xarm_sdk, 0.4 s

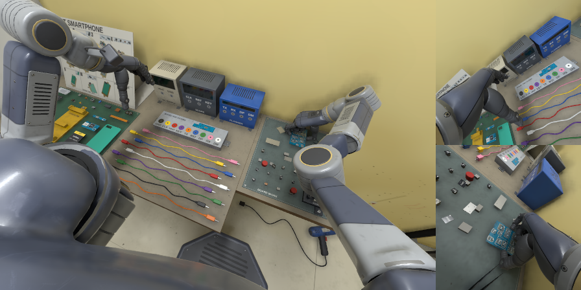R 609 -114 5, 0 -5 -100, 1 100 -5, 36, tips 16 12 112, 15 82 113, 6 44 74, -10 40 66, -21 39 60. L 390 393 236, 0 0 -100, -100 0 0, 96, tips 15 12 123, 21 -106 124, 4 -106 125, -13 -107 122, -28 -104 102. Base. Camera 100 28 566, 52 21 -83, 37 -93 0
right.set_servo_cartesian([608.9, -114.3, 4.5, -177.2, -0.2, 179.5])
right.set_gripper_position(316)
right.move_thumb(15.5, 12.2, 111.9)
right.move_index(15.2, 82.2, 112.6)
right.move_middle(6.0, 43.6, 74.3)
right.move_ring(-10.1, 40.4, 66.3)
right.move_little(-21.3, 39.3, 59.8)
left.set_servo_cartesian([390.5, 392.6, 235.6, 179.9, -0.1, -90.0])
left.set_gripper_position(850)
left.move_thumb(15.0, 12.0, 123.1)
left.move_index(21.1, -105.7, 124.2)
left.move_middle(4.0, -106.2, 125.3)
left.move_ring(-12.5, -106.9, 121.5)
left.move_little(-28.2, -104.4, 102.2)
base.move(0.0, 0.0, 0.0)

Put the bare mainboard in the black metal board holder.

right.set_servo_cartesian([608.2, -114.0, 4.7, -177.1, -0.2, 179.5])
right.set_gripper_position(255)
right.move_thumb(16.5, 17.1, 106.9)
right.move_index(16.2, 77.2, 107.6)
right.move_middle(5.9, 43.6, 74.4)
right.move_ring(-10.2, 40.5, 66.3)
right.move_little(-20.5, 38.8, 59.9)
left.set_servo_cartesian([390.5, 392.6, 235.4, 179.9, 0.0, -89.9])
base.move(-0.1, 0.0, 0.0)
